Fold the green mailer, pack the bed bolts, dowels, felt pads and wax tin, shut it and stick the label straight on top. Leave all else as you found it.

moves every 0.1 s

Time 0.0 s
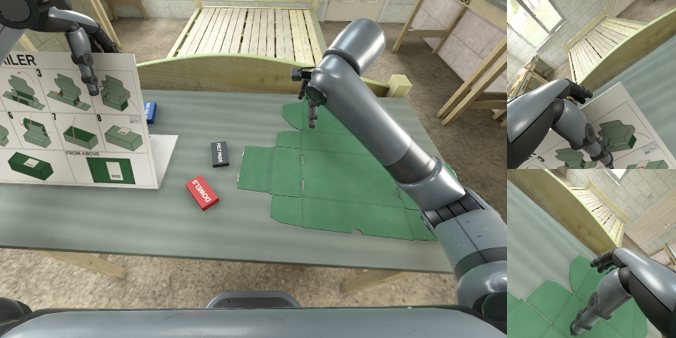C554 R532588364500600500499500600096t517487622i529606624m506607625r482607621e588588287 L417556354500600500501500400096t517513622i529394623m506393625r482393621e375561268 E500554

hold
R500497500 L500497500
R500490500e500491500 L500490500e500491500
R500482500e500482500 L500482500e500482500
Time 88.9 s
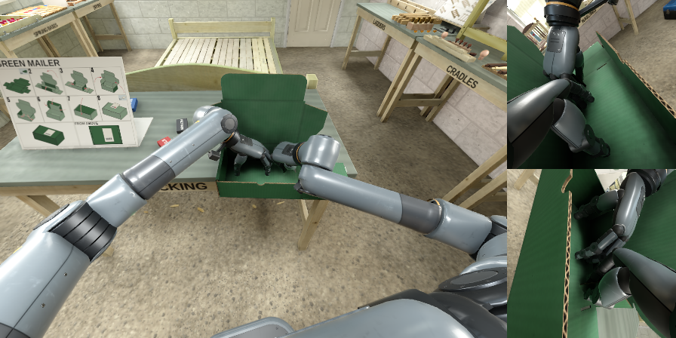C548 R522624364524590536421496562000t514536624i524550624m506551622r487552620e603584283 L493624361501600501401501488080t517502624i528405625m506407625r483405621e422581287 E485548

R502508503497500501500t500499500i500501500m500501500r500501500 Lm500493501
R502507503t500499500i500502500m500502500r500502500 L497516502498500501500t500497500m500492501
R502505503t501499500i500503500m500503500r500503500
R501502503t501494499i501510500m500508501r499508500 Lt500497500m500492501
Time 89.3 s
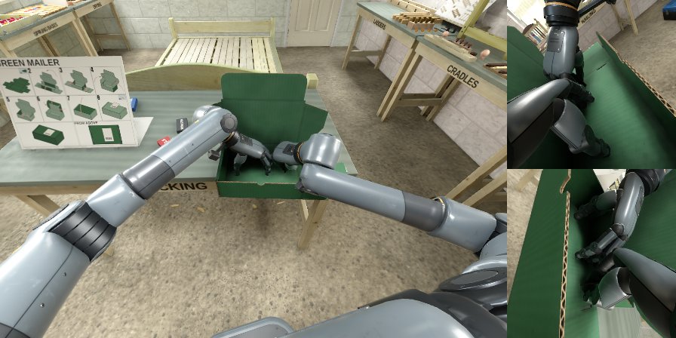C548 R522624364523591534421497562002t514534624i524552624m506554622r487554620e604583283 L493624361501600501401501488080t517502623i528405625m506406624r483405621e421581287 E485548

R501495503t502488499i501516500m500513501r499510500 L498516502m500491501
R500486504t502486499i502520500m500513501r499514501 Lt499497501
R499475504t501485500i502526499m500514501r499515501 Lt499497501
R499469501499500502500t501489500i503528499m500515501r499511501
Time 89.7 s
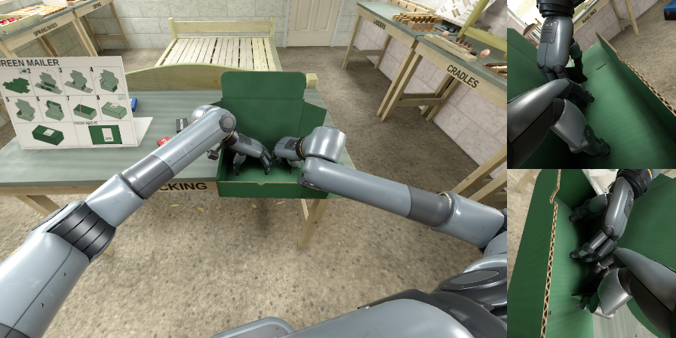C548 R523620364523591534421497562029t516521623i525566623m506567623r486567621e605580284 L493624361501600501401501488079t518501624i528405625m506405625r483405621e421581286 E485548

R505470493498498505500i502522498m500511501r499508500
R512475484498496509500i500503501r499509500 Lt498497500m500491500
R517485476498494513500t500500501i499492502r499506500
R518492473497493515500t500501500i499490502r500503500 Lt498498500
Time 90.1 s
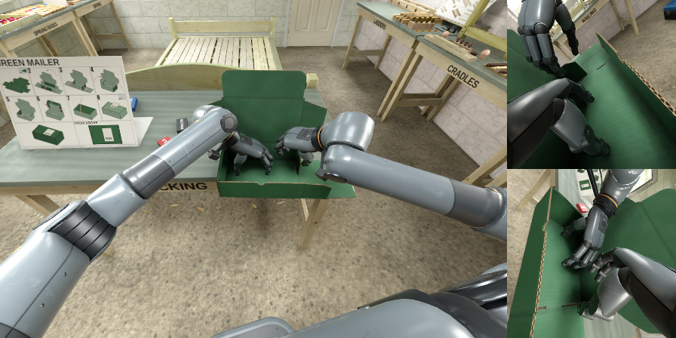C548 R526607356509594533419488557054t517513623i527586624m506580625r484580621e613570274 L493624361501600501401501488080t518501623i528405625m506405624r483405621e421581286 E485548

R517495472497493515500t500501500i499494501e518483449
R516496473497493515500e512492449
R515497478497495513500e508492457
R514498482497496510500e507477468
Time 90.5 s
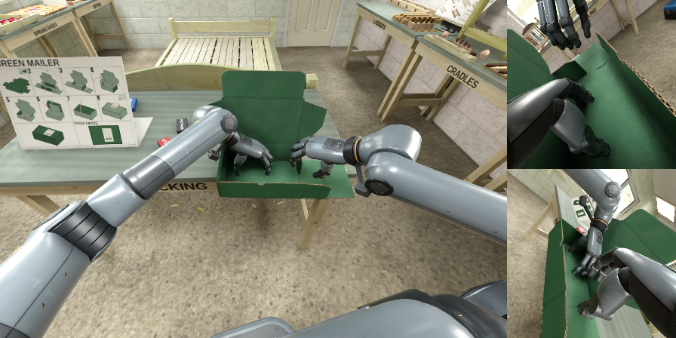C548 R532604344485594529418472550050t517514623i527580625m506580625r484581621e619564253 L493624361501600501401501487080t517502623i528405625m506405624r483405621e421581287 E485548

R513499484497495509500e507457476
R513500482497495511500e504461476 Lt498497501
R514500480497495512500e500497467 Lm500490501
R513510482499496513500e495530465 Lt497497501
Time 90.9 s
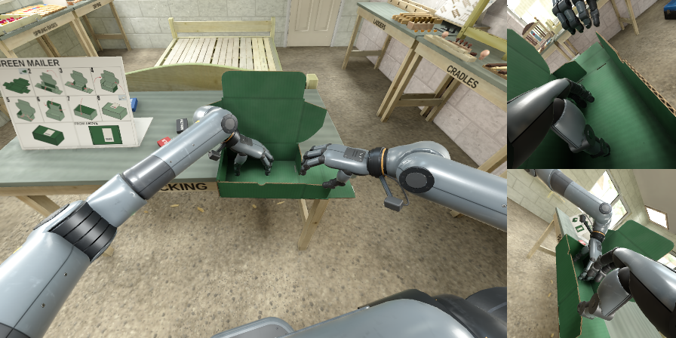C548 R536603336471592525420462546050t517514623i527580625m506580625r484581621e621554241 L493624361500600501401501487080t517501624i528405625m506405624r483405621e422581286 E485548

R510527487501496513500e491545470 Lt497498500
R506529506501496510500
R501515529500495505500 Lt499498500i500501500m500498500
R495505541499494501500 Lt500494501i500504500m500501500
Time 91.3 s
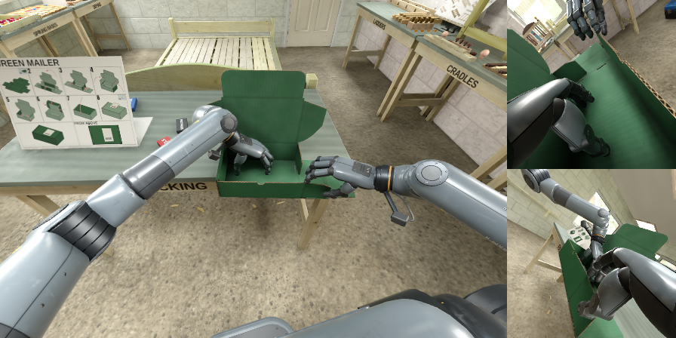C548 R539610334455586525424448540050t517514623i527580625m506580625r484581621e618569239 L493624361500600501401501487080t517501624i528405625m506405625r483405621e421581287 E485548

R488502541499492499500 Li500503500m500501500
R480502533500492499500e496504549 Lt500494501
R471502526500492500500e494502545 Lt500495500i500501500
R467501517500492500500 Lt499496500m500499501
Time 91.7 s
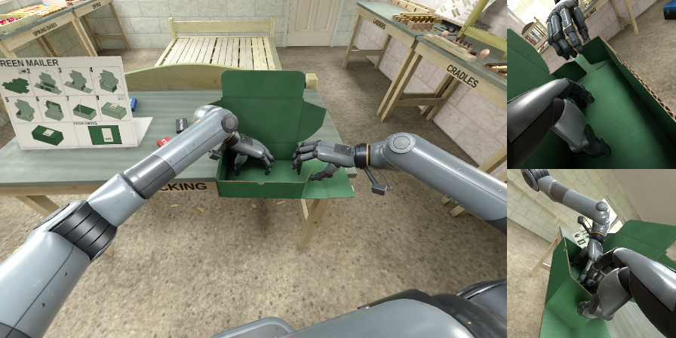C548 R531611349452586518420449530050t517513623i527580625m506580625r484581621e617572260 L493624361500600501401500487080t517503624i528407625m506407624r483405621e422581287 E485548

R467501507500492500500 Li500500501
R469501498500492500500 Li500499500
R471502492500492500500 Lt499497501
R477502489500492500500 Lm500499501
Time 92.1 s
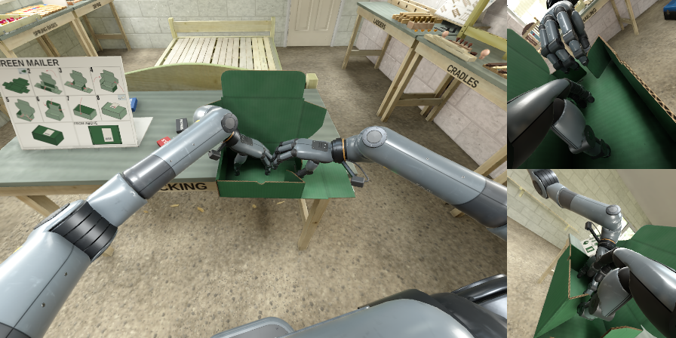C548 R517611348451586512416449520051t517512623i527580625m506580625r484581621e613574269 L493624361500600501401501488080t517503623i528407625m506407624r483405621e422581286 E485548

R482501486500492501500t500502500e497503506
R486501484500492501500t500503500 Le499502499
R489502483500491500500
R493502488500494500500
